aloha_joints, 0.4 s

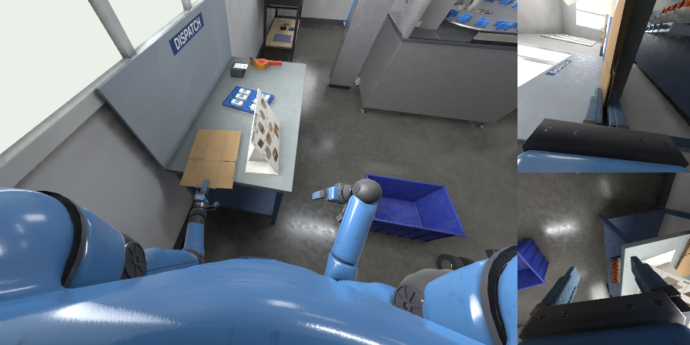R joints 15 -5 129 16 -109 -6, 426 -245 172, 29 20 -94, 0 98 21, 94. L joints 28 1 49 144 -47 -63, 531 347 7, 100 4 1, 1 0 -100, 11. Torso joints 697. Base. Camera 100 8 848, 53 6 -85, 11 -99 0
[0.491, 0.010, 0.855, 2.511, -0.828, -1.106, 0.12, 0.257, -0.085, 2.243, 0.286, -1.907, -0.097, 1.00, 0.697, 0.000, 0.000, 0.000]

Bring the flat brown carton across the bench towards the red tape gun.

[0.494, -0.136, 1.268, 2.324, -0.647, -0.851, 0.00, 0.257, -0.085, 2.243, 0.286, -1.907, -0.097, 1.00, 0.697, 0.000, 0.000, 0.000]
